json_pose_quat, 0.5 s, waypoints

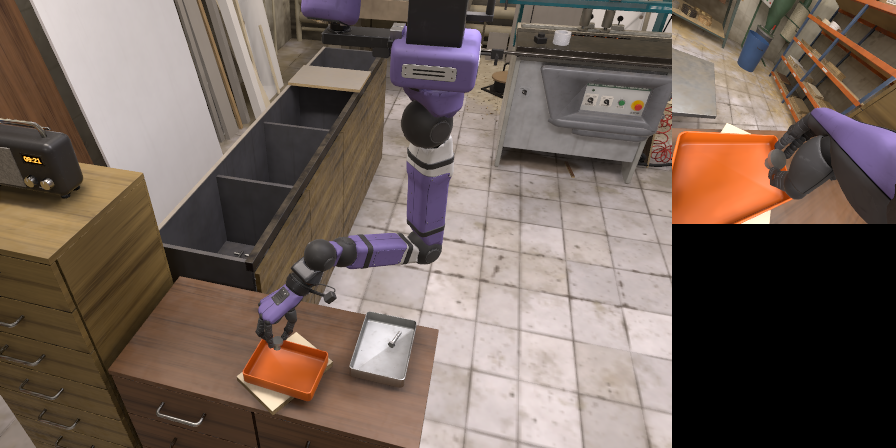R 283 312 93, 7 12 -99, 69 71 14, 22, tips 15 26 122, 24 65 123, 6 62 123, -8 29 64, -17 31 56. Base. Camera -76 1078 1072, 21 -77 -60, -97 -25 -1
{"arm": {"position": [0.283, 0.312, 0.093], "rotation": [0.013, 0.373, 0.925, 0.069], "gripper": 0.022, "thumb": [0.015, 0.026, 0.122], "index": [0.024, 0.065, 0.123], "middle": [0.006, 0.062, 0.123], "ring": [-0.008, 0.029, 0.064], "little": [-0.017, 0.031, 0.056]}, "base": [0.000, 0.000, 0.000]}

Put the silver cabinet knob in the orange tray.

{"arm": {"position": [0.256, 0.331, 0.032], "rotation": [-0.001, 0.308, 0.951, 0.011], "gripper": 0.007, "thumb": [0.016, 0.035, 0.120], "index": [0.023, 0.060, 0.122], "middle": [0.006, 0.059, 0.121], "ring": [-0.009, 0.029, 0.063], "little": [-0.017, 0.031, 0.057]}}
